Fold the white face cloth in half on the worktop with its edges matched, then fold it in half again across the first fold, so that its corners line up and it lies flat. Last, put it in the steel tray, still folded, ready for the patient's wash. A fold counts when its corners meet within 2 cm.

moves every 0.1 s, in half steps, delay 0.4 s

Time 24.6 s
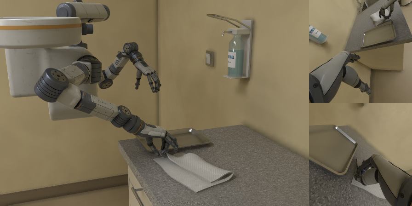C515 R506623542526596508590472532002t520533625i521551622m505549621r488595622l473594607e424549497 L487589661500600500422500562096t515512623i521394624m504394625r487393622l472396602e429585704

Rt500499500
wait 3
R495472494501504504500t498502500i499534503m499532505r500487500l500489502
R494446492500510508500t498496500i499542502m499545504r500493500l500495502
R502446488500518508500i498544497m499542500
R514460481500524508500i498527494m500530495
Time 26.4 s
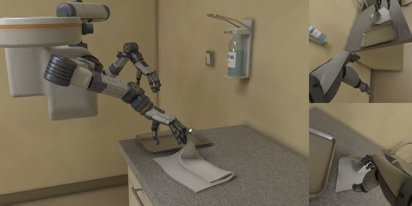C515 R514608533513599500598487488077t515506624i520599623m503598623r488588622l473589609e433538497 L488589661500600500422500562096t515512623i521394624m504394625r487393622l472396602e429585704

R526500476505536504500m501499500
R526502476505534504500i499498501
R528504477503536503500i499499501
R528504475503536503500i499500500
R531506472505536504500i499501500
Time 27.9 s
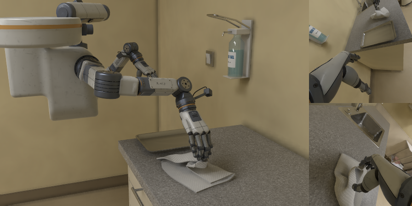C515 R540609509499600507538507408065t515507624i520585625m504588625r488588622l473589609e469551502 L487589661500600500422500562096t515512623i521394624m504394625r487393622l472396602e429585704

R506500495500506500500
hold
hold
hold
hold
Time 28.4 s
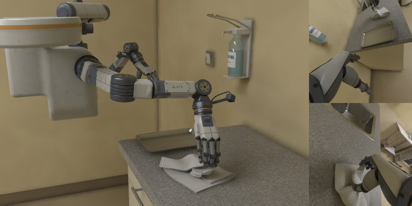C515 R546611504499599511513511402065t515507624i521587625m504587625r488588622l473589609e477554507 L488589661500600500422500562096t515512623i521394624m504394625r487393622l472396602e429585704

Ri500501499
R496494505
R492480514500498500500i500501500
R486466525500496500500
R483458535m500499499
R479454542500496500500m500500499
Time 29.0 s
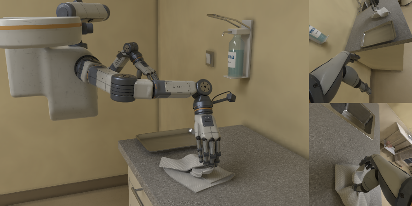C515 R546610504499599511513511401065t515507624i521587625m504586625r488588622l473589609e477554507 L488589661500600500422500562096t515512623i521394624m504394625r487393622l472396602e429585704

R476454547500494500500i499500500
R471460548
R470466552501496502500
R467474553501494502500i500499500
R465480554502494501500m500501501
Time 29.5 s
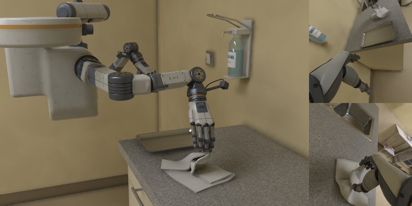C515 R541600513499599510516510402065t515507624i521588625m504586625r488588622l473589609e475552505 L488589661500600500422500562096t515512623i521394624m504394625r487393622l472396602e429585704

R462486556504494501500
R462494556504494501500
R461502555504492501500i500498500m500501500e504492501
R459508554501492502500e503486503 Le496496499
R462510549501494502500e507488504 Le500498500
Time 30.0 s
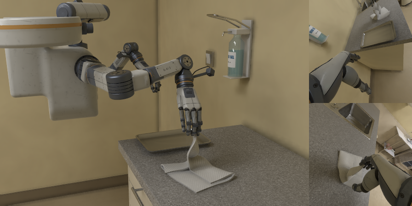C515 R532592527498599511521511403065t515507624i521588625m504586625r488588622l473589609e475551505 L487589661500600500422500562096t515512623i521394624m504394625r487393622l472396602e429585704

R468510543502494501500e507496504
R479508529502496501500i499499501e505496504 Le502500501
R490504514
Rm501501500
R500500500
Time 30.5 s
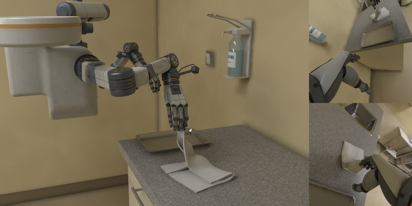C515 R521594541497599512527513405065t515507624i521586625m504587625r488588622l473589609e476549506 L487589661500600500422500562096t515512623i521394624m504394625r487393622l472396602e428585704

Ri500500499
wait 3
R514498494500496500500
R530496490502494501500
R542494485502494501500
R547494483500494500500m500499500
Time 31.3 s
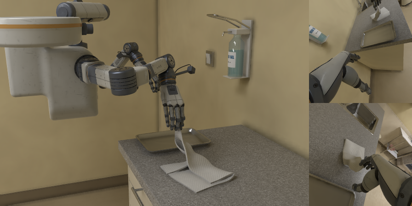C515 R519594544496599513528513405065t515507624i521586625m504587625r488588622l473589609e477548506 L488589661500600500422500562096t515512623i521394624m504394625r487393622l472396602e428585705

R549494483500494500500
R549494483500494500500
R542494485500494500500
R535496488500494500500
R519498493i499501501
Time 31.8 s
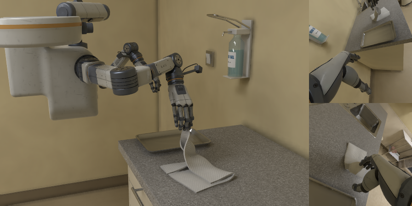C515 R528593541495599514532515407065t515507624i521587625m504587625r488588622l473589609e478548507 L487589661500600500422500562096t515512623i521394624m504394625r487393622l472396602e428585705

hold
R500500500
hold
hold
R500496500i500500499 L500496500
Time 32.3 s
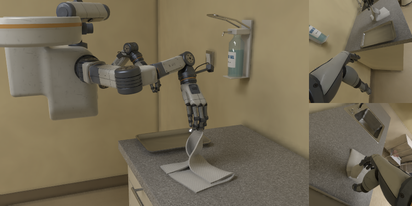C515 R538592538493599514537515408065t515507624i521587625m504587625r488588622l473589609e481548509 L488589661500600500422500562096t515512623i521394624m504394625r487393622l472396602e428585705

R500486500e500484500 L500486500e502488499
R500470500e500466500 L500470500e501472498
R500456500e500454500 L500456500e500458500
R500448500e500454500 L500448500e504452501
R500444500e502454501 L500446500e508450502
R500456500e500458500 L500456500e504458501
R500462500e500462500 L500462500e500462500
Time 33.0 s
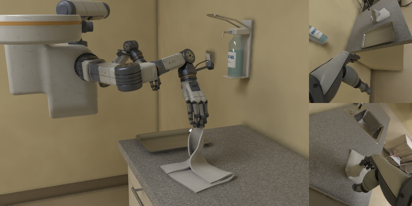C515 R538588538494599514537515408065t515507624i521587625m504587625r488588622l473589609e481545509 L488585661500600500422500562096t515512623i521394624m504394625r487393622l472396602e429582704

R500462500e500462500 L500462500e498462499
R500464500e500460500 L500464500e496462499
R500472500e498460499 L500472500e490466499
hold
hold
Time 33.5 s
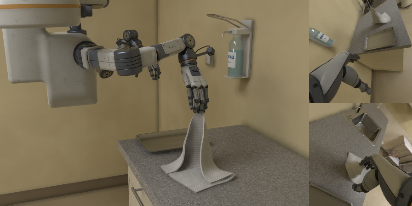C515 R538574538494599514537515408065t515507624i521587625m504587625r488588622l473589609e481530509 L488571661500600500422500562096t515512623i521394624m504394625r487393622l472396602e430567705

R500500500 L500500500
Ri500501500
hold
hold
hold
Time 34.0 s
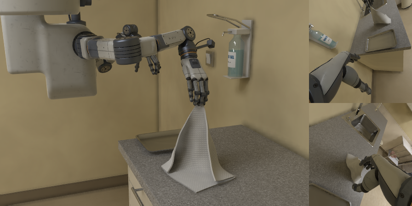C515 R538570538494599514537515408065t515507624i521587625m504587625r488588622l473589609e481525509 L487567661500600500422500562096t515512623i521394624m504394625r487393622l472396602e429563704

hold
hold
hold
hold
hold
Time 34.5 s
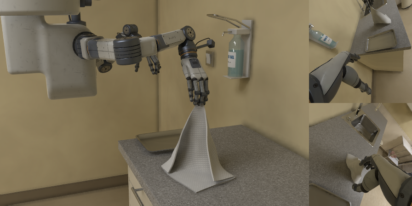C515 R538569538494599514537515408065t515507624i521587625m504587625r488588622l473589609e481525509 L487566661500600500422500562096t515512623i521394624m504394625r487393622l472396602e429563704

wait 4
R492484498497496497500
R485466493493490496500i500500501
R480454490491488495500
R480454490491488495500
R482458490493488496500
R486466492494490498500i500500499
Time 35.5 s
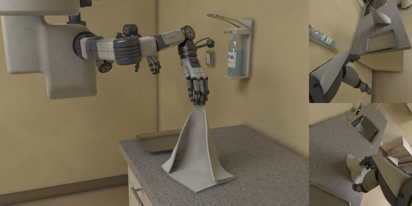C515 R537567537495599512539513409065t515507624i521587625m504587625r488588622l473589609e480525508 L488566661500600500422500562096t515512623i521394624m504394625r487393622l472396602e429563704

R491480495496494499500
R498494499i499500499
hold
hold
hold
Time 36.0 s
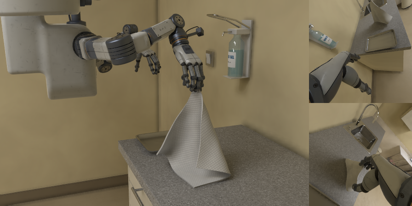C515 R532557535498600505548506413065t515507624i521587626m504587625r488588622l473589609e476524506 L487566661500600500422500562096t515512623i521394624m504394625r487393622l472396602e429563704

hold
hold
hold
Rm500501500
hold
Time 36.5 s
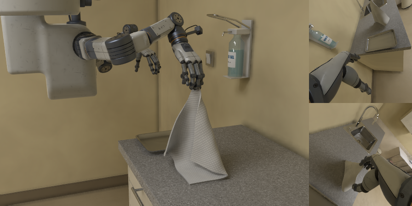C515 R532556534498600504549505413065t515507624i521587625m504587625r488588622l473589609e476524506 L487566661500600500422500562096t515512623i521394624m504394625r487393622l472396602e429563704

Ri500500501
hold
hold
hold
hold
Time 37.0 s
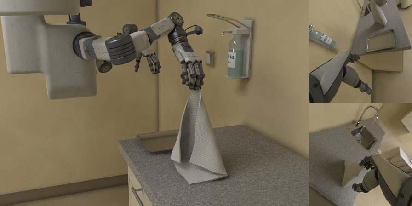C515 R532556534498600505549505413065t515507624i521587625m504587625r488588622l473589609e476524506 L488566661500600500422500562096t515512623i521394624m504394625r487393622l472396602e429563704

hold
Ri500499499m501500500
hold
Rm500499500
hold
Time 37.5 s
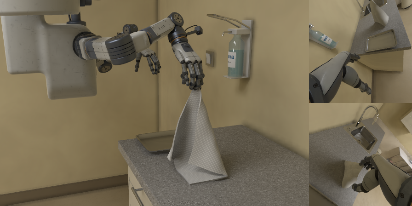C515 R532556534498600505549505413065t515507624i521587626m504587625r488588622l473589609e476524506 L488566661500600500422500562096t515512623i521394624m504394625r487393622l472396602e429563704

Ri499500500
hold
hold
hold
hold
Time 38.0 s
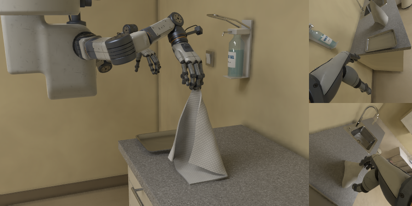C515 R532556534498600505549505413065t515507624i521586625m504587625r488588622l473589609e476524506 L488566661500600500422500562096t515512623i521394624m504394625r487393622l472396602e429563704

hold
Ri500501500
hold
hold
Rm501500499
